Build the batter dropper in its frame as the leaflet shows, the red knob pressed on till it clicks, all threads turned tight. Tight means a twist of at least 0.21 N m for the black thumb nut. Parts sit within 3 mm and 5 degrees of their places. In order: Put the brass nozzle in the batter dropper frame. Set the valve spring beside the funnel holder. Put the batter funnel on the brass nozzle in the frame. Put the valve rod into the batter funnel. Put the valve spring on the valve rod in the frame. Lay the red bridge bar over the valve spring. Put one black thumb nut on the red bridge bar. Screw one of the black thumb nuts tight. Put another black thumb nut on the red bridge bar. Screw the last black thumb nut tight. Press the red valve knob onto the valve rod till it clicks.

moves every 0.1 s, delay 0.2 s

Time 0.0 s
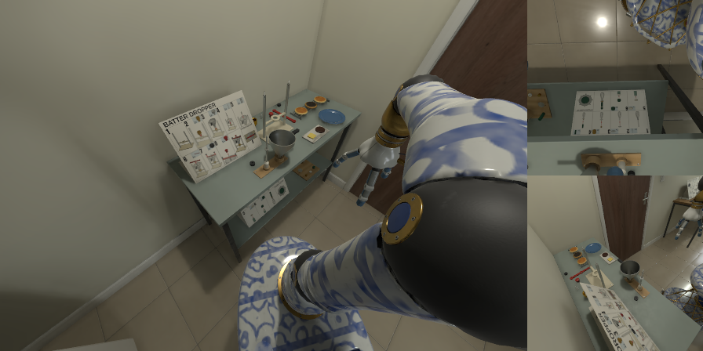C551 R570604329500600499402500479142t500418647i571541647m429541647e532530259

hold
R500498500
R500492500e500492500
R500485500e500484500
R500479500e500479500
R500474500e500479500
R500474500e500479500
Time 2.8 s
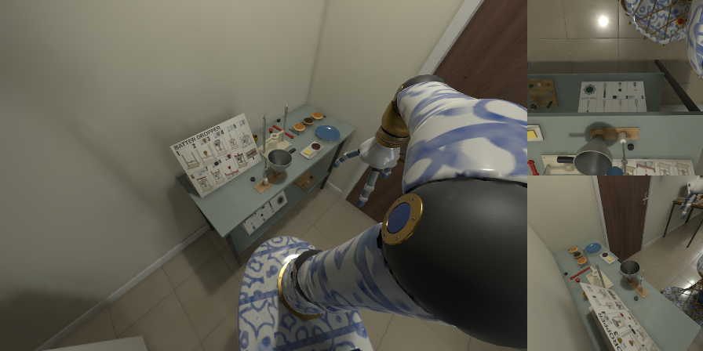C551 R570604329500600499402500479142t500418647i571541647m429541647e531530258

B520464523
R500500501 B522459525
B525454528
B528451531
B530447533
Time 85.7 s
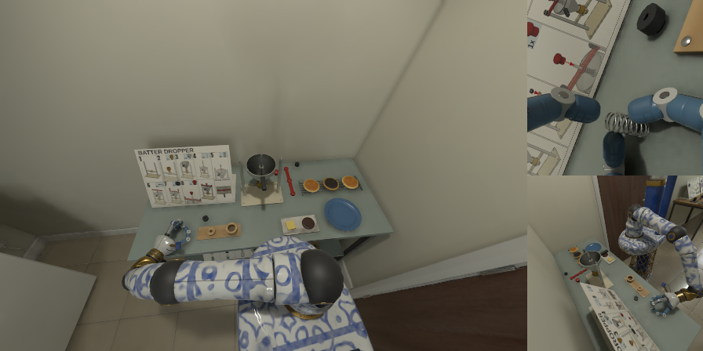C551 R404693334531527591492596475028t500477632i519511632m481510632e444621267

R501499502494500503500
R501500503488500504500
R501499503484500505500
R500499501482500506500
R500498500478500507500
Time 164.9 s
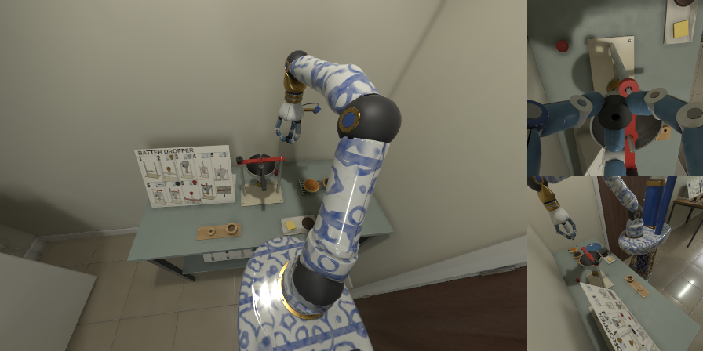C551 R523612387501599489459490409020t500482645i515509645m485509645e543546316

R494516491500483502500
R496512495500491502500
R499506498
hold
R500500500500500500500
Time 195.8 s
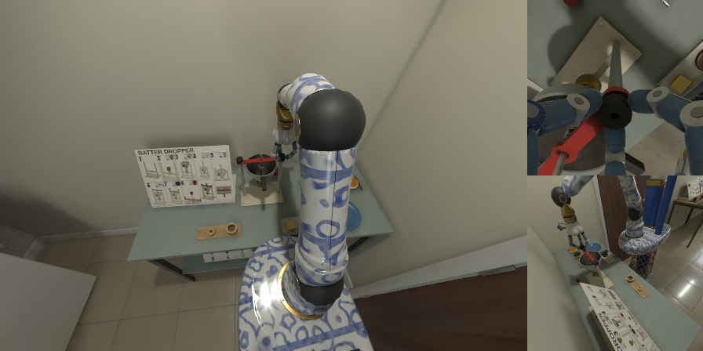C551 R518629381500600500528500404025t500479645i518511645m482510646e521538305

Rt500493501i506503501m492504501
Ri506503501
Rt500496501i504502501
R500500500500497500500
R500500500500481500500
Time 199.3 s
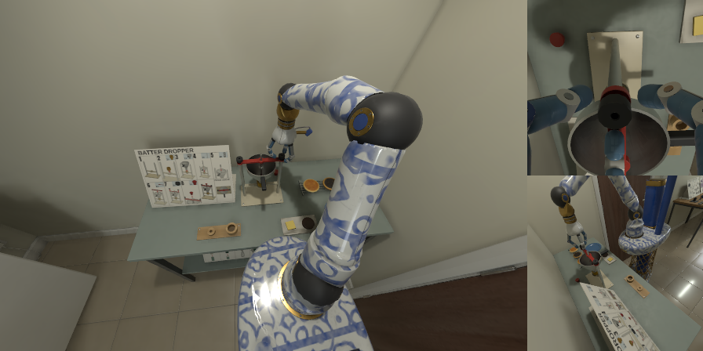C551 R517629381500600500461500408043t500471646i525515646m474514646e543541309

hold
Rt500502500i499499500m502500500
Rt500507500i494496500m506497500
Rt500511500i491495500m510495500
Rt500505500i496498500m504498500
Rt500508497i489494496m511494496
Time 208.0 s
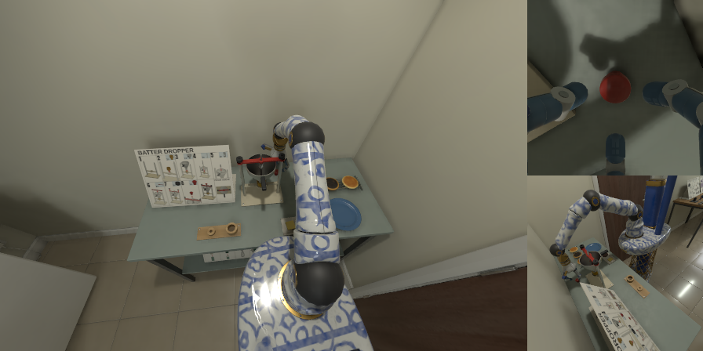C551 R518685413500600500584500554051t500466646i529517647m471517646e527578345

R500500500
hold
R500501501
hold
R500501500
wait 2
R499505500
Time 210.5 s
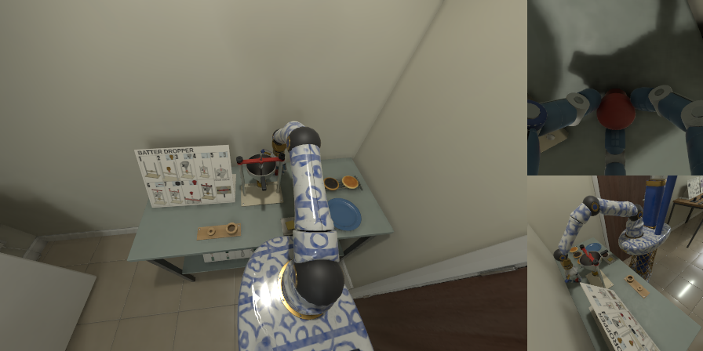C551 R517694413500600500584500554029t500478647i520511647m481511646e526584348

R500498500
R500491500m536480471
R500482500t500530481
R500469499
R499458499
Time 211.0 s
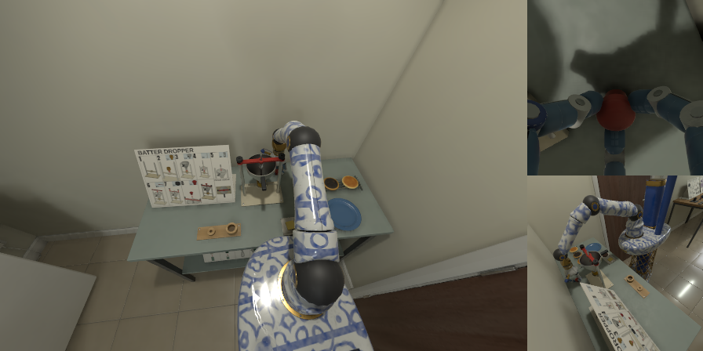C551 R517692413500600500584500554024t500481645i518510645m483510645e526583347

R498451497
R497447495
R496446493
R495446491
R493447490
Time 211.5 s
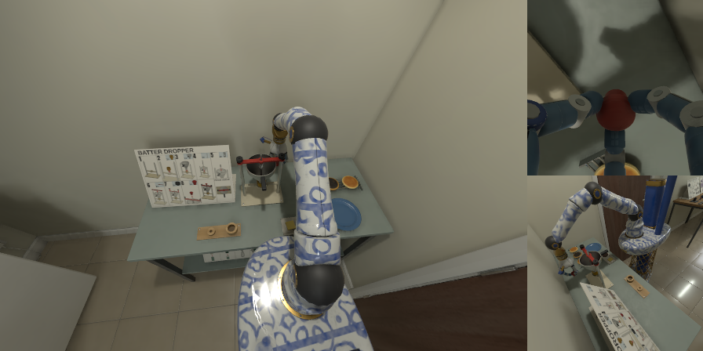C551 R517670412500600501584499554024t500481645i518510645m483510645e526569340

R493447489
R493447487499499500500e502478481
R492448486
R491448484
R489449483
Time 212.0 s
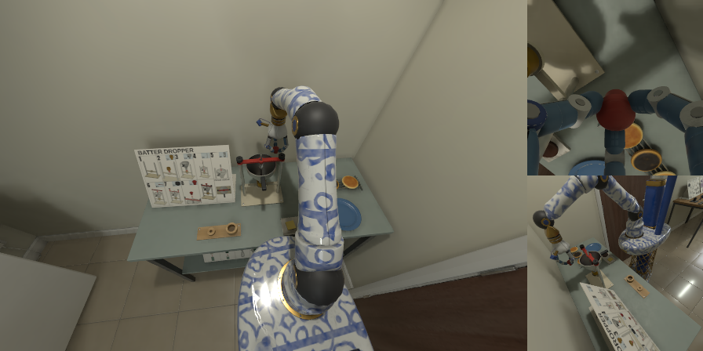C551 R513641407500600501584499554024t500481645i518510645m483510645e526555329

R488451480
R486455476
R482462470
R480473466
R480492465i464477470
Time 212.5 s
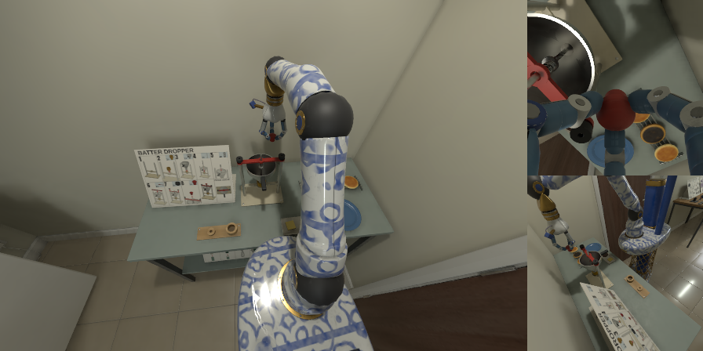C551 R507615396500600501584499554024t500481645i518510645m483510645e524545317

R481507467
R487513476
R493513487
R497509495
R499503499
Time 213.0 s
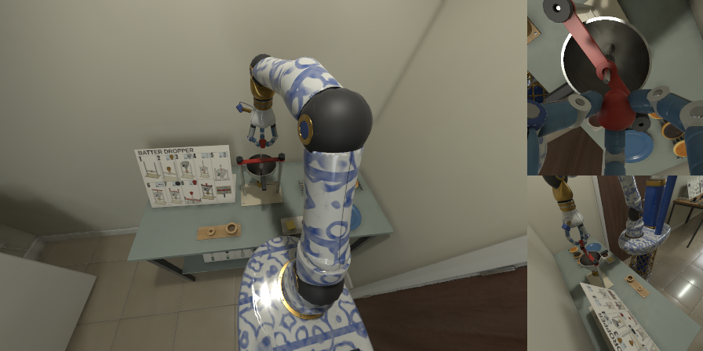C551 R498611380500600501584499554024t500480645i518510645m483510645e522537303

hold
hold
R499507500500500501500
R498514500500500502500
R499513501500500502500
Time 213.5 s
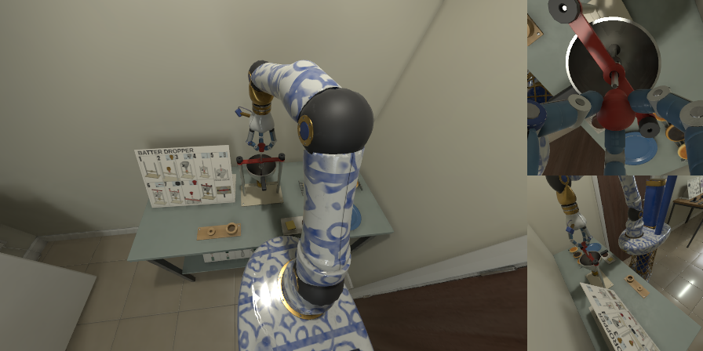C551 R497614379500600500584500554024t500480645i518510645m483510645e522537303

R500509501
R501506499
R502505499
R501505500
R500506500
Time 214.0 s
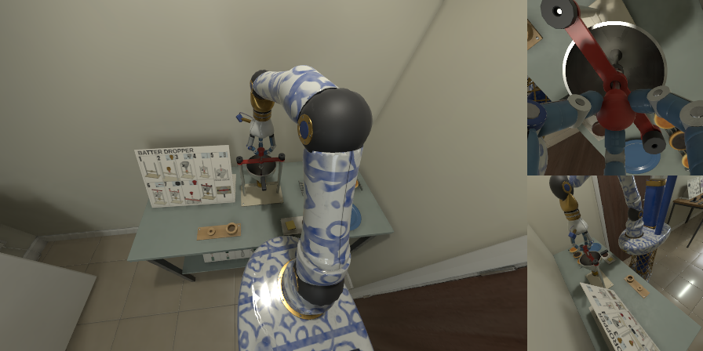C551 R497620378498600500584502555024t500480645i518510645m483510645e522537304

R500507500
R500507500
R500507500
R500507500
R500509500
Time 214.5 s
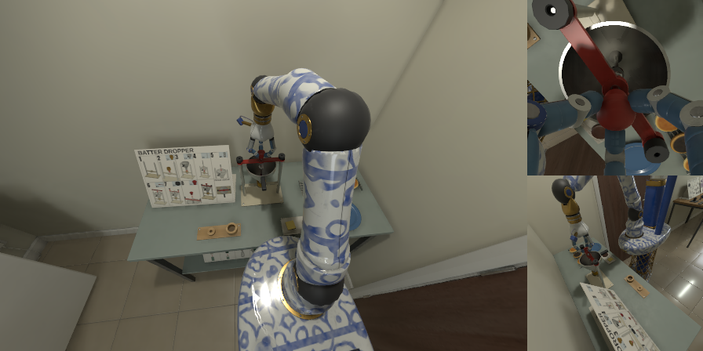C551 R496623379498600500584502555024t500480645i518510645m483510645e522538304

R500511500
R500512500i463479470
hold
R501512501
R501511501
R501507500
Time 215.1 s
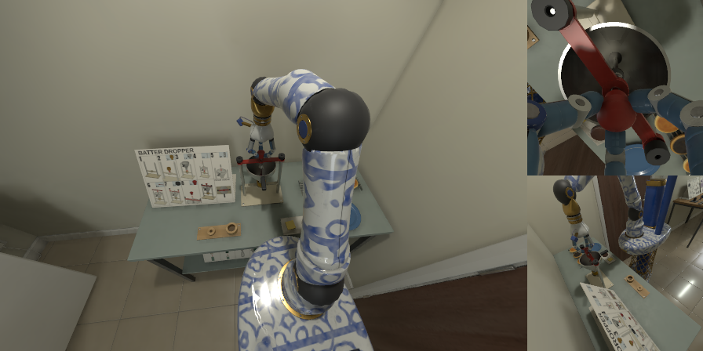C551 R496623379498600501584501555024t500481644i518510645m483510644e522538305

R501503500
R501499500
R501495500
R501495500
hold
R501496500
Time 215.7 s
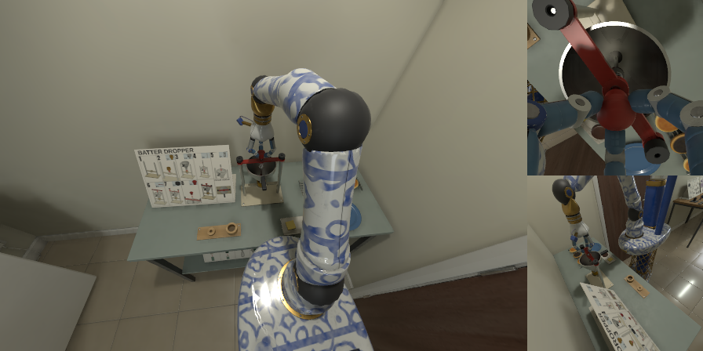C551 R497622378498600500584502555024t500481645i518510645m483510645e522537304

hold
Rt500523487i470483479m529484479
Rt500508497i489494495m511494495
Rt500499500i500500501m500500501
Ri501501500m499501500
Rt500499499i501501499m499501499
Rt500499499i501501499m499501499
Rt500495500i505503500m495503500
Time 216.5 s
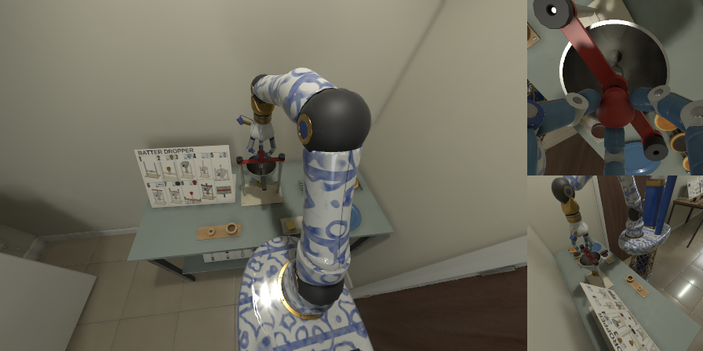C551 R497622378498600500584502555028t500478646i520511647m481510646e522537304

Rt500487501i510506501m489507501
Rt500487501i511506501m488507501
Rt500491501i508505500
hold
Rm498501500
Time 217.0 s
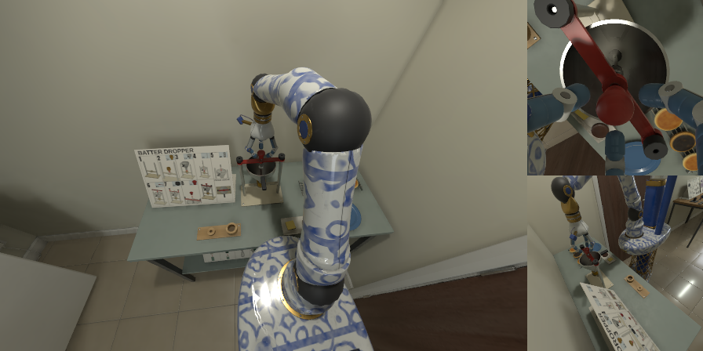C551 R497622378498600500584502555050t500466646i528516647m472516646e522537304

R500498500t500499500
R500491500
R499481500
R497468501500500499500
R494458503
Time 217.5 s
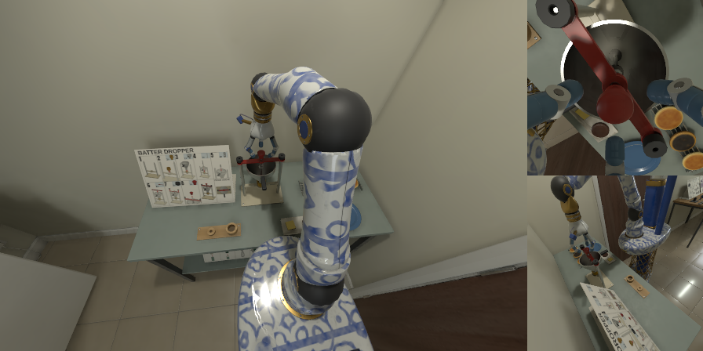C551 R497620379498600500584502554059t500462646i532519646m468518646e522537304

R487457506499500499500
R481461509499500499500
R481472510
R486483507
R493492503
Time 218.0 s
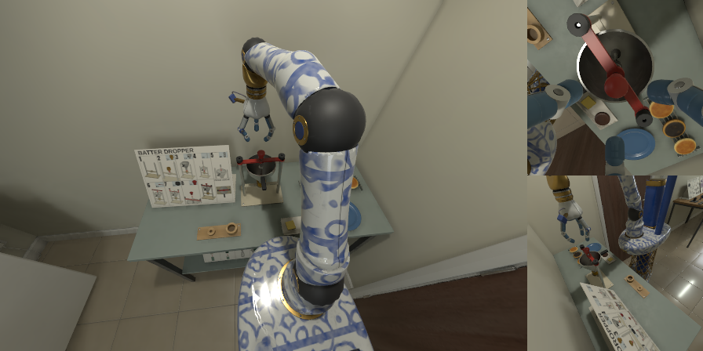C551 R492600381499600500584501554059t500462646i533519646m468519646e520538305

hold
hold
hold
hold
hold
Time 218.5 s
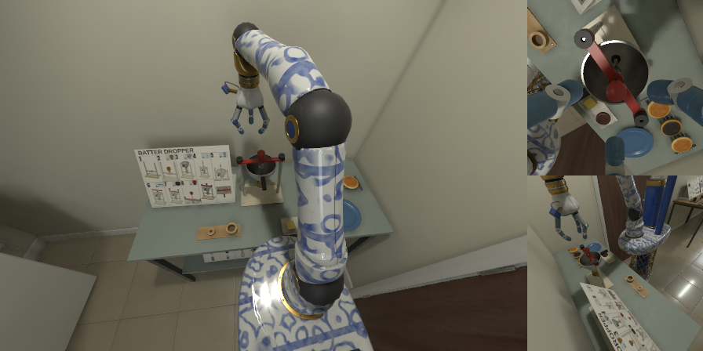C551 R488595383500600500584500554059t500462646i533519646m468519646e518540308

hold
hold
hold
hold
hold
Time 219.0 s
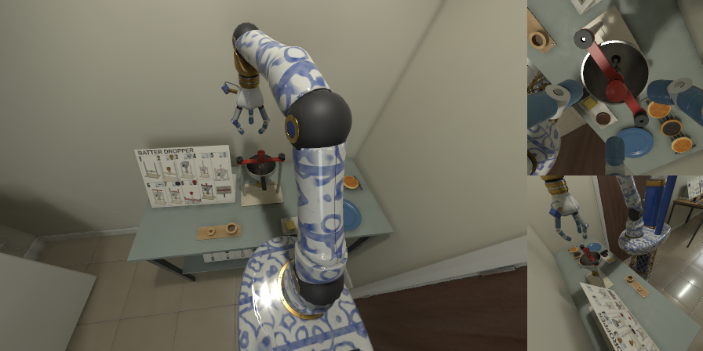C551 R488595383500600500584500554059t500462646i533519646m468519646e518540308

done
